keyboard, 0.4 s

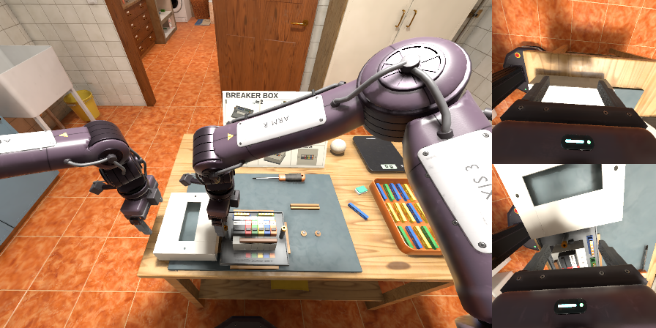R -61 541 289, 1 100 -1, 14 1 99, 95. L -275 552 299, 0 100 0, 2 0 100, 95. Base. Camera 650, 0 74 67, 100 0 0

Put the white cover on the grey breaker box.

R> a6 f8 w4 q5
